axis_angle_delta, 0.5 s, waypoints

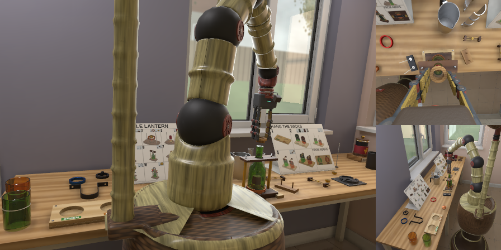R 425 -441 276, 0 1 -100, 4 -100 -1, 48. Base. Camera -538 235 486, 93 -32 -16, -32 -95 6

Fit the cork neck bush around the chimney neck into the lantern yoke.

position: 0.0 0.0 -0.8; rotation: -0.98 -0.21 -0.01 0.3; gripper: 3.8
base: 0.0 0.0 0.0
